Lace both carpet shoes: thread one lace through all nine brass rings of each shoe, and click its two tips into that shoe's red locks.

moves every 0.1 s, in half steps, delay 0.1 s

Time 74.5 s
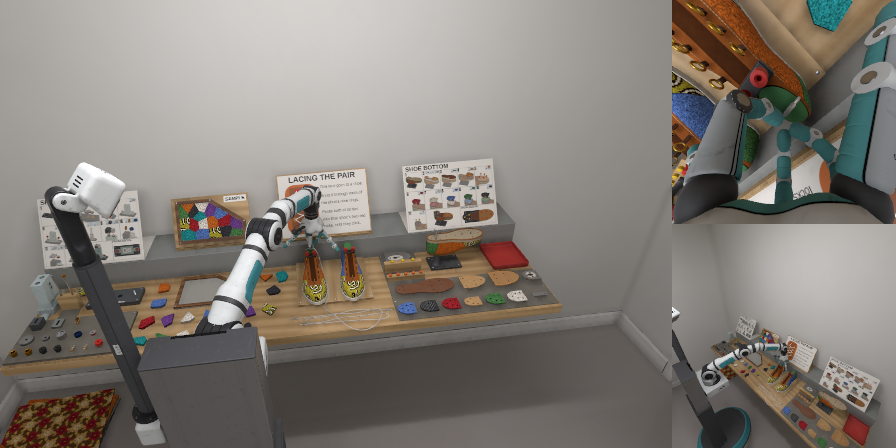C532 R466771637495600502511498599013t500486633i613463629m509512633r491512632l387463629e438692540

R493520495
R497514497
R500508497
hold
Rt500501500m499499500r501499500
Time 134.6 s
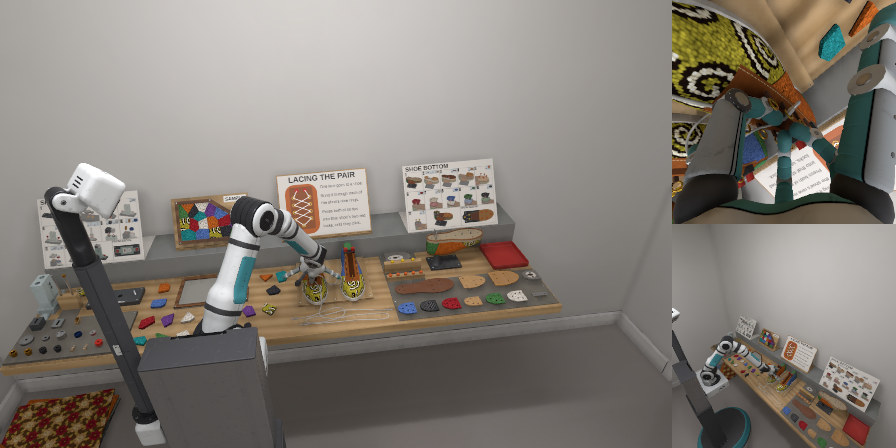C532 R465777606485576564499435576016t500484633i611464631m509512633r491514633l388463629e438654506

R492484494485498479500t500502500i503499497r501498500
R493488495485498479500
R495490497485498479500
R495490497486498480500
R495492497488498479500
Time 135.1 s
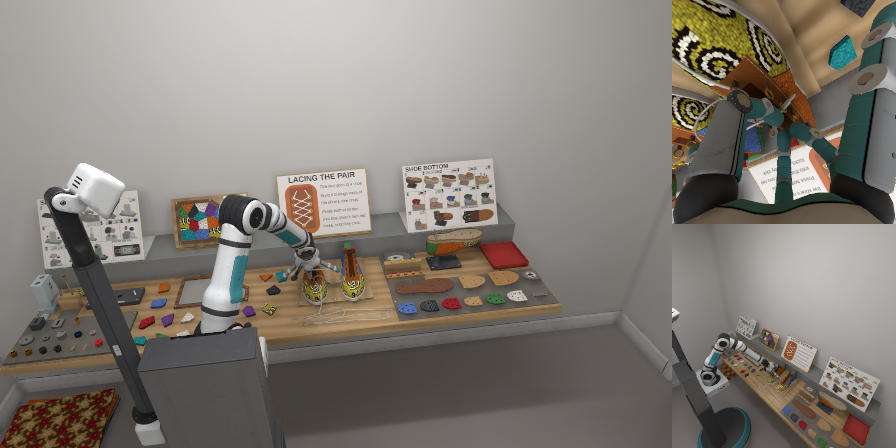C532 R464774605500585553486448584013t500486633i612464630m509512633r491512633l388463629e432651504

R495494497488496479500
R496494498488496479500
R496496498486496480500
R495496497486498480500
R496498498486498477500
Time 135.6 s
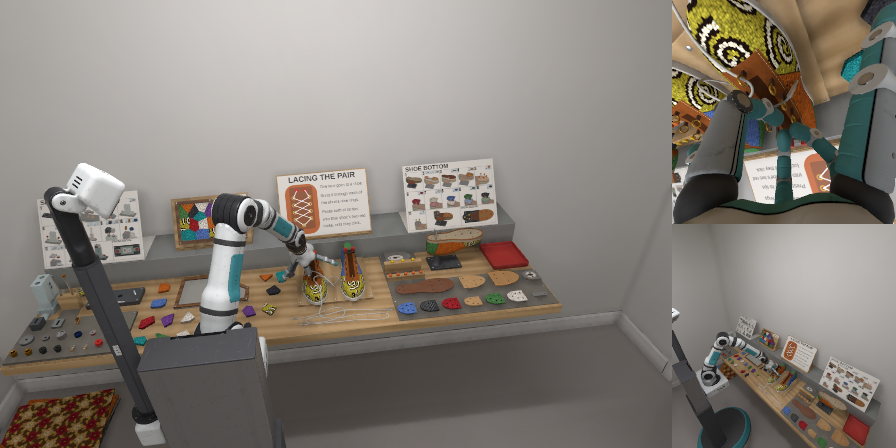C532 R462773604514589543475462589013t500486633i612464630m509512633r492512633l388463629e427651505

R494498499483494473500
R494498499479492468500
R492498499476492465500
R489500499471490459500
R486502501466486453500
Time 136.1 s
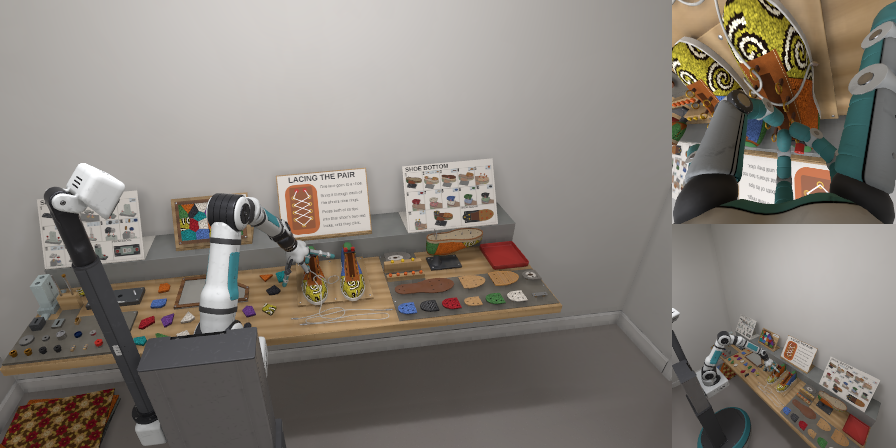C532 R461773604537589527462488592013t500486633i612464630m509512633r492512633l388463629e421653510

R484502503465484454500
R484504503468486461500
R489504499477492472500
R490506498486494483500
R495504497
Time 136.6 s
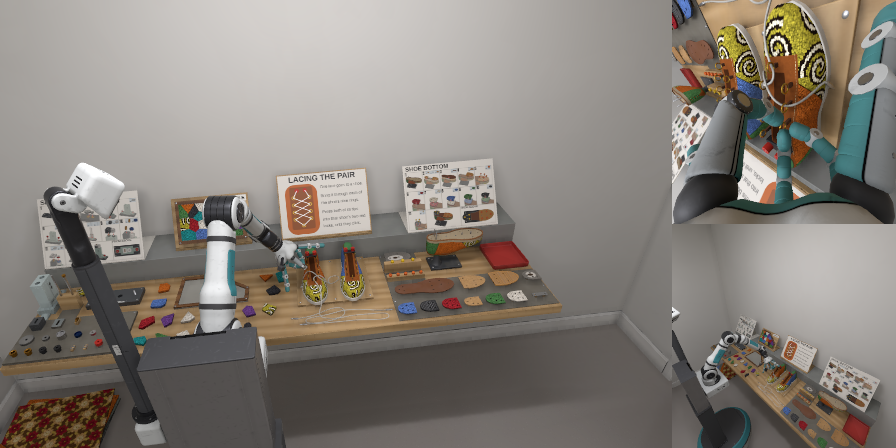C532 R458774604562578511454525585013t500486633i612464630m509512633r492512633l388463629e416659519

hold
R502500499500500500500
hold
hold
hold
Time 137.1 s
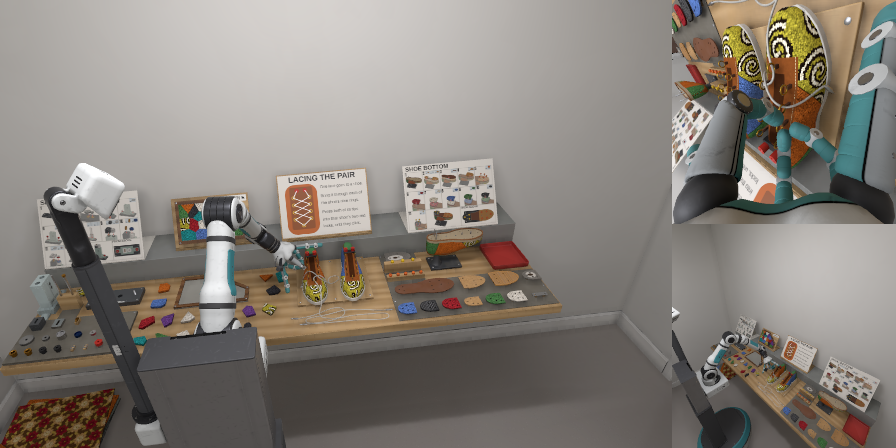C532 R457775604564576510453529584013t500486633i612464630m509512633r492512633l388463629e415660521

hold
hold
hold
R503498497
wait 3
R502504496508504501500t500499500m500501500r499500500
R501508494520506502500
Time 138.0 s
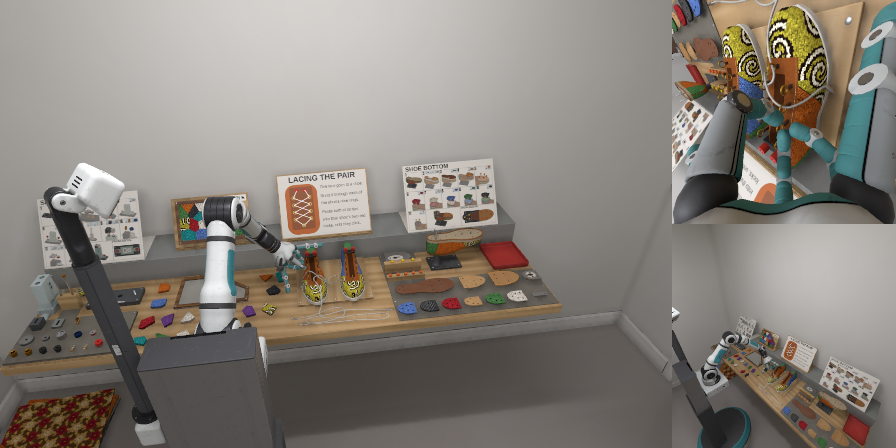C532 R458775604564576511454527585013t500486633i612464630m509512633r491512633l388463629e415660520

R501508492525506502500
R500508490527508504500
R500510490528508505500
R501512492528508505500
R501512492525506505500
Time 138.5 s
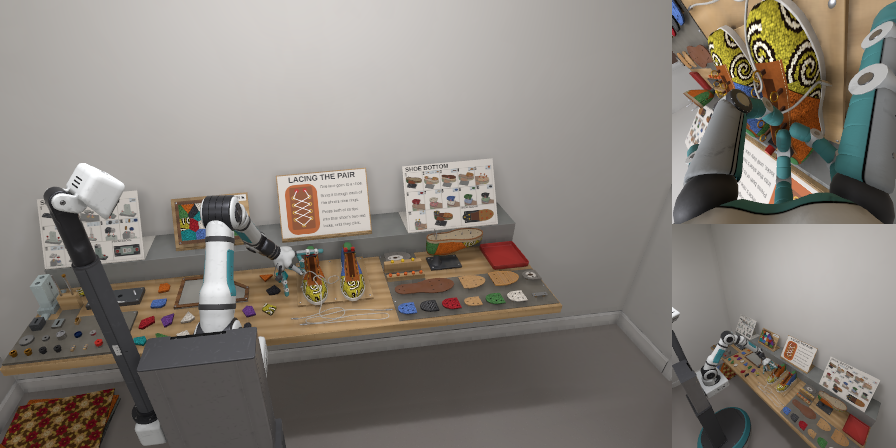C532 R457778603563574524459506591015t500485633i612464630m509512633r491512633l388463629e415658518

R501512494522506505500
R506516498515504503500
R511520501508502501500
R510520502
R507512502
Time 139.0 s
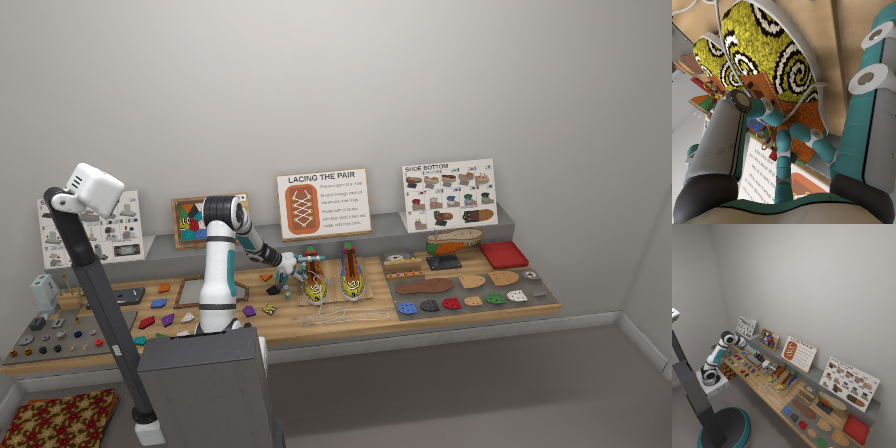C532 R459782603562571532463491593015t500485633i612464630m509512633r491512633l388463629e416658518

R507508502
R506508501
R504506499
hold
Rr500501500
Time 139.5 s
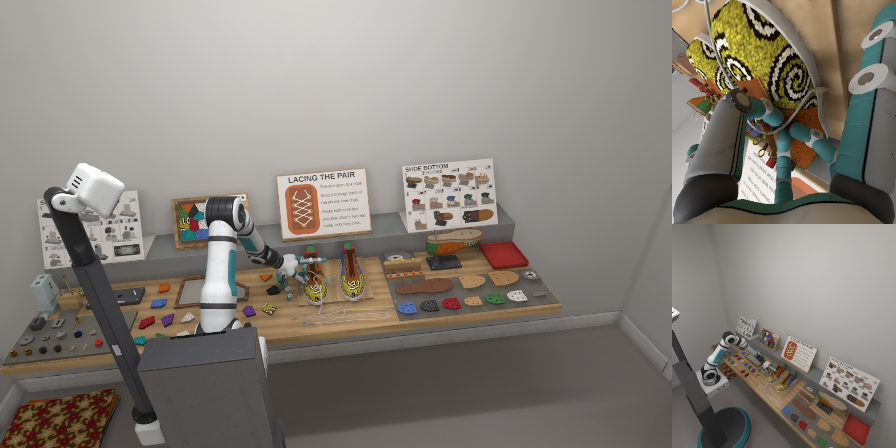C532 R460785603562571532463491592014t500485633i612464630m509512633r491512633l388463629e416660520

Rt500502500i501500499m499498500r501499500
Rt500505500m497496500r503496500
Rt500505500m497496500
Rt500505500m497496500r503496500
Rt500505500m497495500r503496500
Rt500505500m496495500r504496500
Rt500505499m495495501r505495501
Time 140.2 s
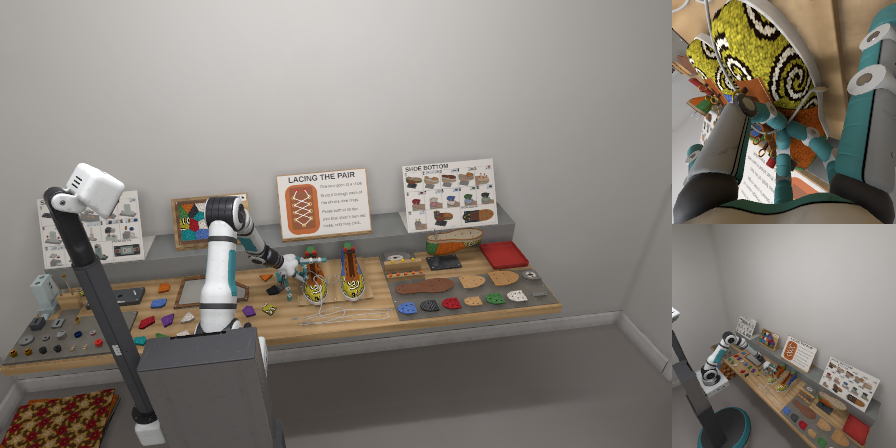C532 R459785603562571532463491592003t500492633i611464631m506507634r493507634l388463629e416660520

Rt500506499m495494500r506495500
Rt500501499m495494499r504496499
Rt500505496m496496497r504496497
Rt500508492i499500500m494493494r506494494l504502504
Rt500512490i496501503m492491492r508492492l506502505
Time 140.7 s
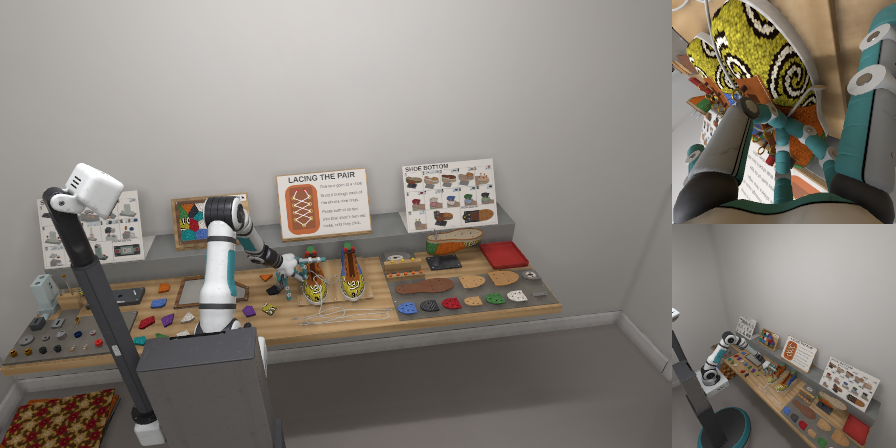C532 R459784604562571532463491592000t500492635i611464631m505505636r494505636l388463629e416660520

Ri494502505l506502505
R505496496i495501504l506502505
R499490496i497501502l506502505
R493486495l506502505
R486482493i499501501m492492492l506502504
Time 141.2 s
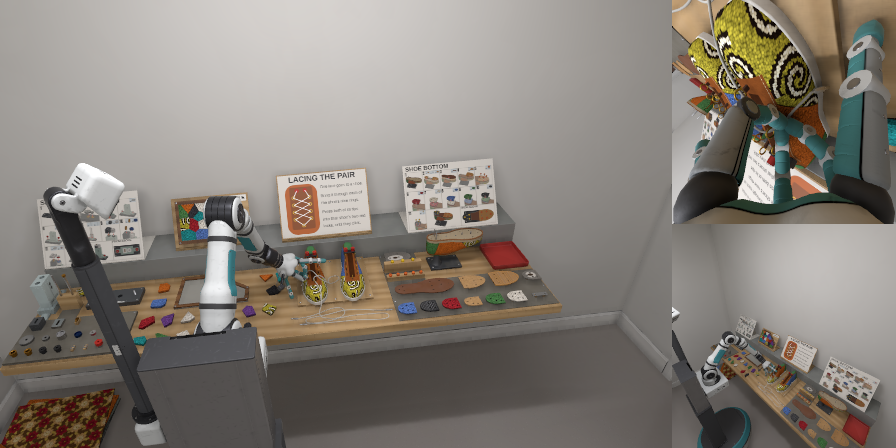C532 R459783603563571532463491592000t500494634i601467639m505504636r494503635l396466636e416659519

R484480493i496501502l506502504
R482478494
R483478496i497501502l504501503
R483478496i496501502
R483478496l501500500
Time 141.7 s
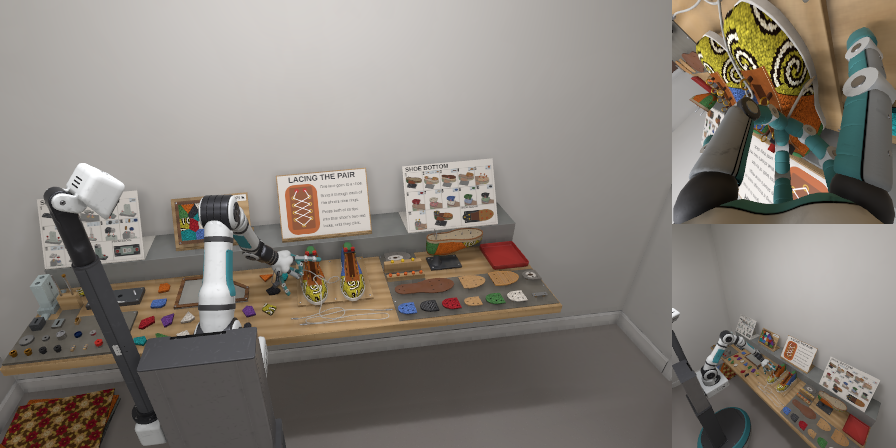C532 R454778602562571532463491592000t500494634i597468641m505504636r494503635l403469642e414656515

R485482494l497499498
R492488496i497501501l497499498
Ri497501501l501500500
Ri497501501l501500500
Ri498501501l501500500
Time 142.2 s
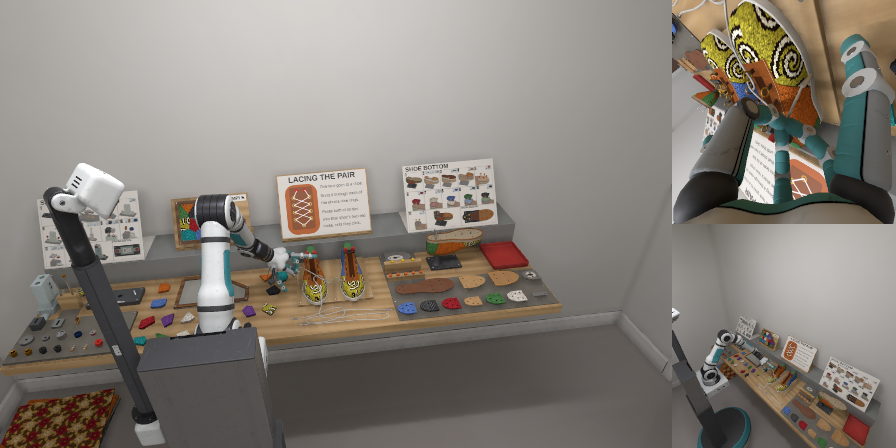C532 R452775602563571532463491592000t500494634i591470644m505504636r494503635l403468642e413655513

Rl503501501
Rl504502502
Rl505502502
Rl505502502
hold
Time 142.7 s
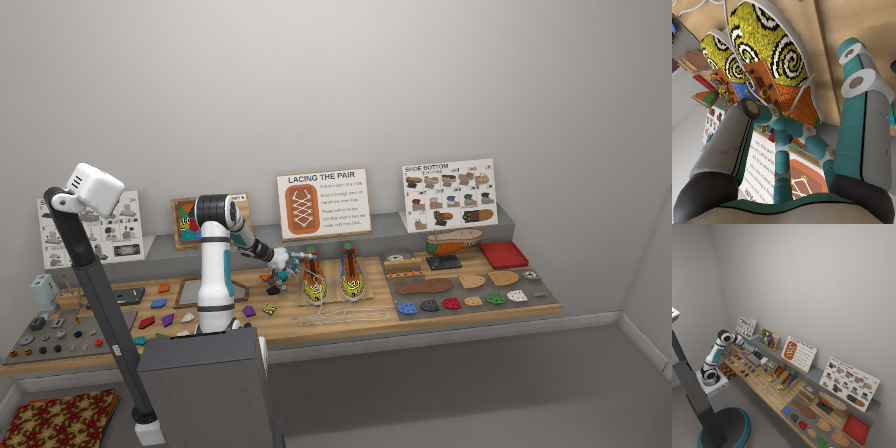C532 R452775602562571532463491592000t500494634i589471645m505504636r494503635l409470644e413655513

R500496497500500503500
R500484497498498507500
R499470498495498512500
R499454498490496519500
R494440499486496524500
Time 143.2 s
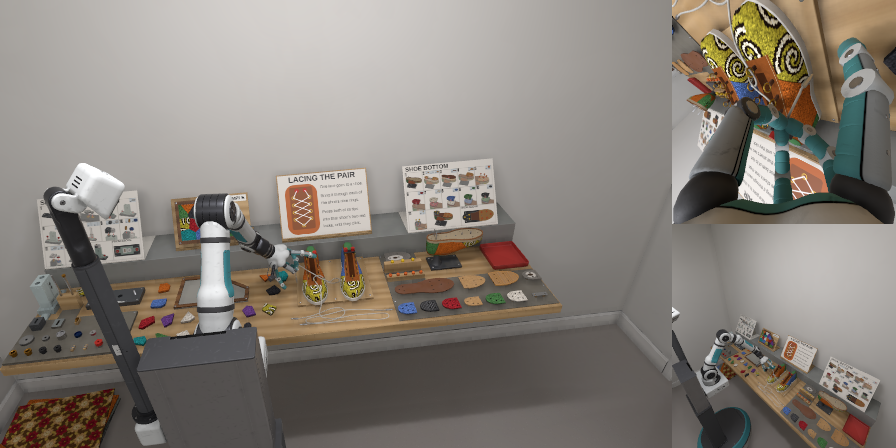C532 R451771601557576530463492592000t500494634i589471645m505504636r494503635l411471645e413653510

R493426501486496527500
R494420502489496527500
R494416502492496525500
R496412501494498521500
R498408501496500517500
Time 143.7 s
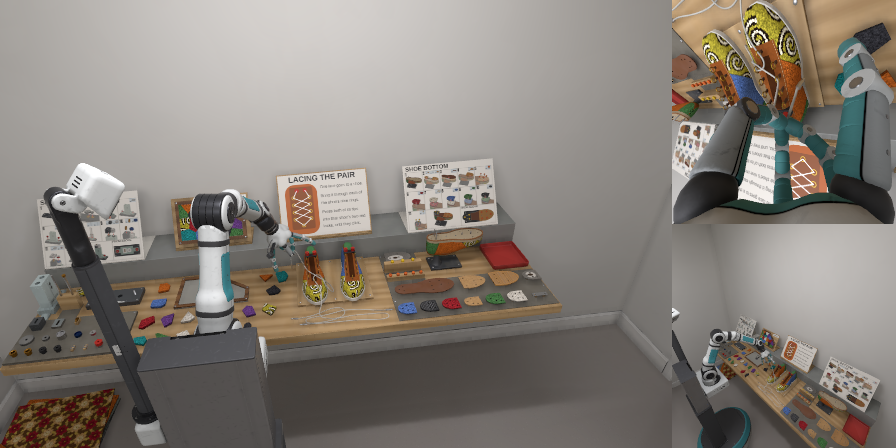C532 R448751602537590524461492592000t500494634i589471645m505504636r494503635l411471645e416647499

R498406501497500515500
R498406501498500517500
R498406501500500516500
R498406501499500514500
R497406503499500514500
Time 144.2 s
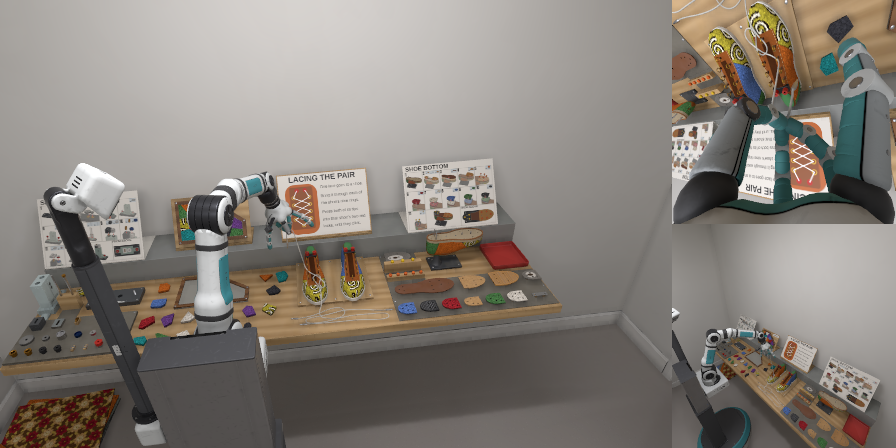C532 R447724603522595523462487592000t500494634i589471645m505504636r494503635l411471645e417643490

R498408501500500516500
R498410501499500514500
R500418500497500513500
R500432500499500511500
R500450500499500508500
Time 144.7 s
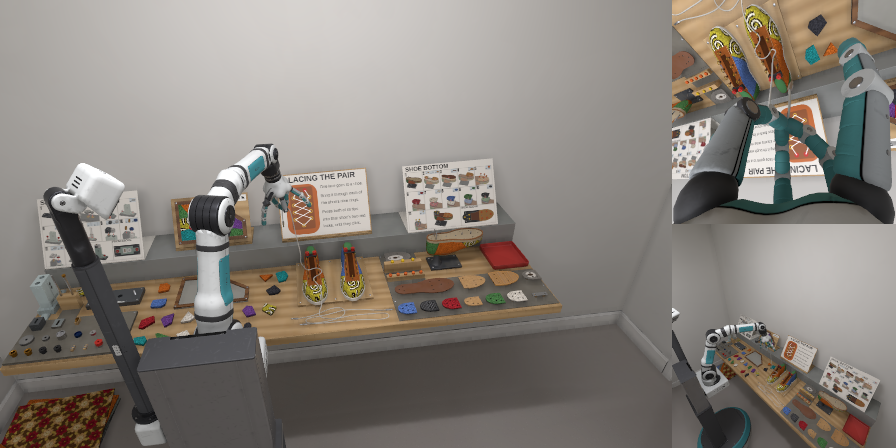C532 R446702604511597522464483592000t500494634i589471645m505504636r494503635l411471645e419643490

R500466500499500506500
R502482499
hold
hold
R500498497
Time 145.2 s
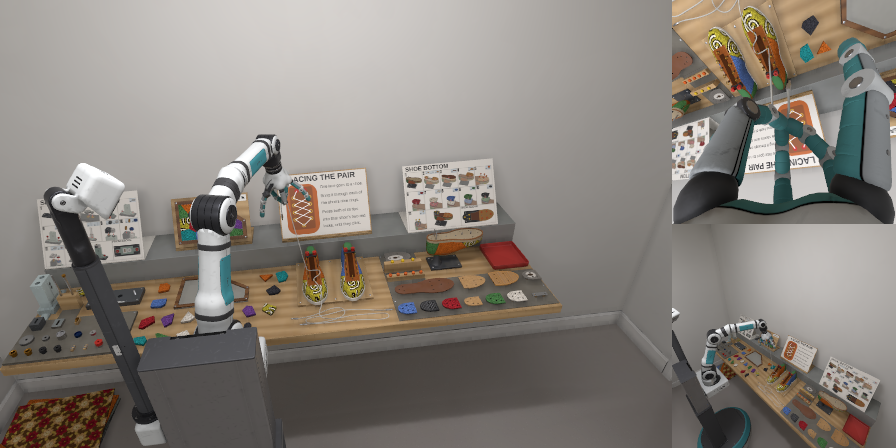C532 R446697604508597521465483592000t500494634i589471645m505504636r494503635l411471645e419644491

hold
hold
hold
hold
R499510493498500501500
R499524486497500503500
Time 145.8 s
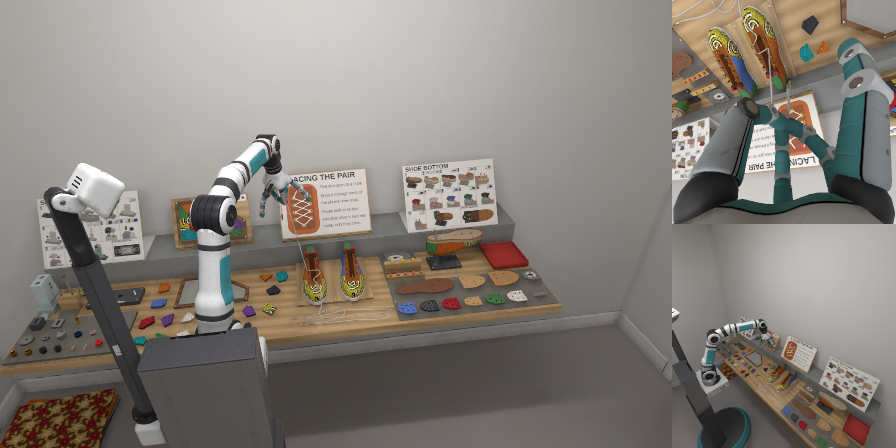C532 R446698604508597521465483592000t500494634i589471645m505504636r494503635l411471645e419644491

R496540477494500502500
R494552471494498502500
R492564465493498504500
R491572461490500503500
R491576461490500503500
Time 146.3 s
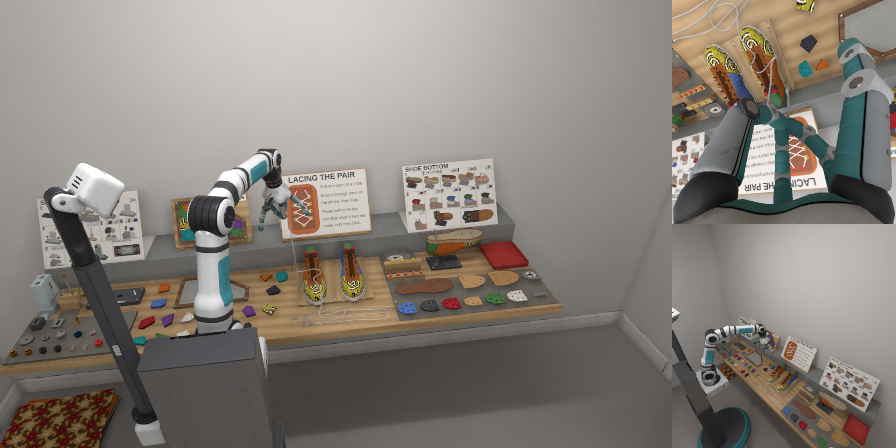C532 R444713596505599515464488593000t500494634i589471645m505504636r494503635l411471645e418643488

R491578461490500503500
R491578458488500505500
R490576459488498505500
R491576461490498503500
R491574461493500504500
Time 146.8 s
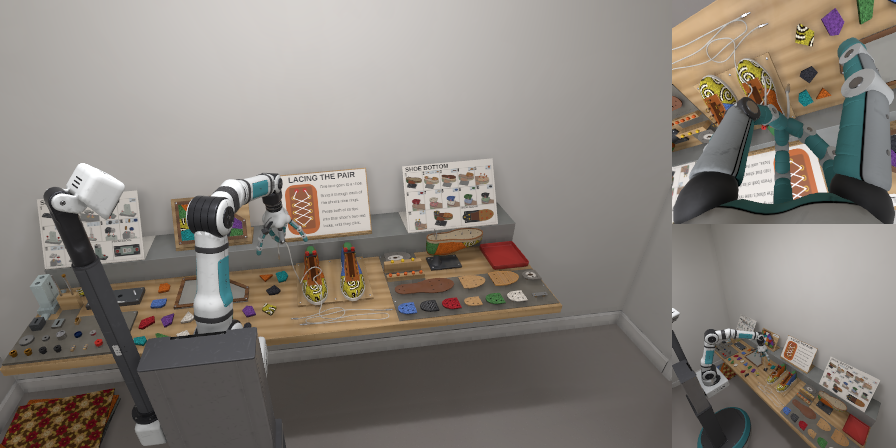C532 R441735586502600505464496593000t500494634i589471645m505504636r494503635l411471645e418643488

R492570462493500504500
R496566464494500502500
R499564467
R499560467498502501500
R499556467
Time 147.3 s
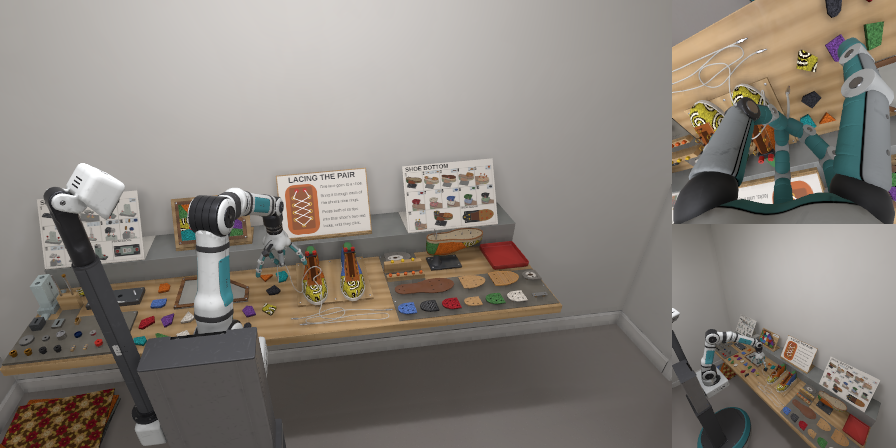C532 R439753577500600500464500593000t500494634i589471645m505504636r494503635l411471645e419643489

R499556470
R500554472
R501554470
R501554470500502500500
R501554473
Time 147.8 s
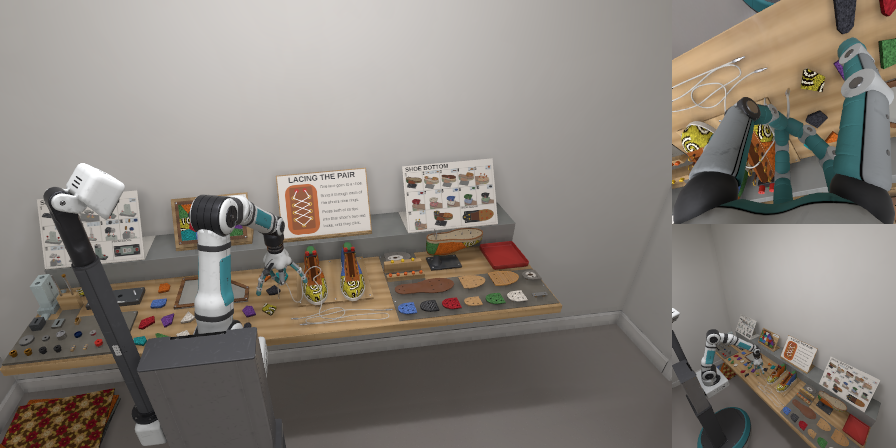C532 R439769569500600500465500594000t500494634i589471645m505504636r494503635l411471645e420644491

R501548479
R500544482
R500536487
R501526494
R503522497
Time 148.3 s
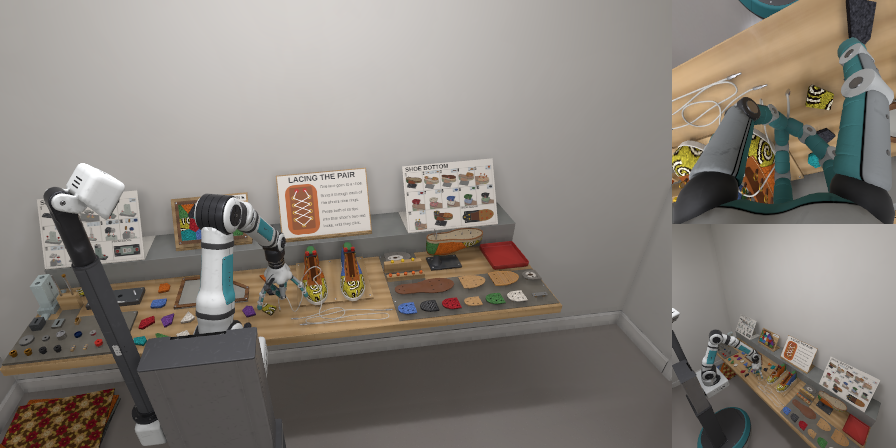C532 R439780565500600500466500594000t500494634i589471645m505504636r494503635l411471645e421645495

R504520499
R507518499
R508516501
R507510502
hold
